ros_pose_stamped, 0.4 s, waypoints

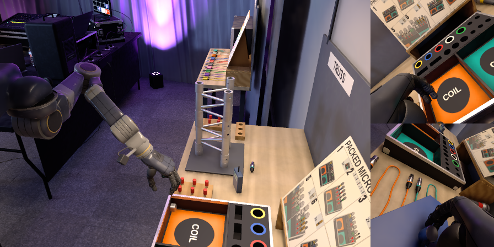R 570 -300 86, 0 0 -100, 30 95 0, 21, tips 15 27 124, 23 63 126, 6 63 125, -10 41 63, -21 39 57. L 401 298 191, 0 0 -100, -100 -1 0, 40, tips 15 -19 124, 24 -75 125, 7 -74 125, -10 -40 66, -21 -39 60. Base. Camera 627 -427 861, -17 85 -49, 98 19 -2
right_pose: {position: {x: 0.5705, y: -0.2999, z: 0.0864}, orientation: {x: 0.152, y: 0.988, z: 0.002, w: 0.000}}
right_gripper: {position: 0.0211}
right_thumb: {thumb_x: 0.0151, thumb_y: 0.0273, thumb_z: 0.1241}
right_index: {index_x: 0.0235, index_y: 0.0634, index_z: 0.1257}
right_middle: {middle_x: 0.0057, middle_y: 0.0635, middle_z: 0.1252}
right_ring: {ring_x: -0.0096, ring_y: 0.0405, ring_z: 0.0629}
right_little: {little_x: -0.0207, little_y: 0.0388, little_z: 0.0571}
left_pose: {position: {x: 0.4006, y: 0.2975, z: 0.1905}, orientation: {x: 0.710, y: -0.704, z: 0.000, w: 0.001}}
left_gripper: {position: 0.0402}
left_thumb: {thumb_x: 0.0146, thumb_y: -0.0193, thumb_z: 0.1244}
left_index: {index_x: 0.0235, index_y: -0.0745, index_z: 0.1252}
left_middle: {middle_x: 0.0065, middle_y: -0.0745, middle_z: 0.1252}
left_ring: {ring_x: -0.0097, ring_y: -0.0404, ring_z: 0.0659}
left_little: {little_x: -0.0215, little_y: -0.0391, little_z: 0.0597}
base: {forward: 0.0000, left: 0.0000, turn_left: 0.000}

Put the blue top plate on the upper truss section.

right_pose: {position: {x: 0.5709, y: -0.3001, z: 0.0932}, orientation: {x: 0.152, y: 0.988, z: 0.002, w: 0.001}}
right_gripper: {position: 0.0064}
right_thumb: {thumb_x: 0.0161, thumb_y: 0.0402, thumb_z: 0.1211}
right_index: {index_x: 0.0228, index_y: 0.0554, index_z: 0.1237}
right_middle: {middle_x: 0.0059, middle_y: 0.0569, middle_z: 0.1227}
right_ring: {ring_x: -0.0095, ring_y: 0.0405, ring_z: 0.0583}
right_little: {little_x: -0.0202, little_y: 0.0394, little_z: 0.0543}
left_pose: {position: {x: 0.4006, y: 0.2974, z: 0.1906}, orientation: {x: 0.710, y: -0.704, z: 0.000, w: 0.001}}
left_gripper: {position: 0.0398}
left_thumb: {thumb_x: 0.0147, thumb_y: -0.0194, thumb_z: 0.1244}
left_index: {index_x: 0.0235, index_y: -0.0746, index_z: 0.1251}
left_middle: {middle_x: 0.0065, middle_y: -0.0746, middle_z: 0.1251}
left_ring: {ring_x: -0.0097, ring_y: -0.0404, ring_z: 0.0660}
left_little: {little_x: -0.0208, little_y: -0.0390, little_z: 0.0593}
base: {forward: 0.0000, left: -0.0001, turn_left: 0.000}
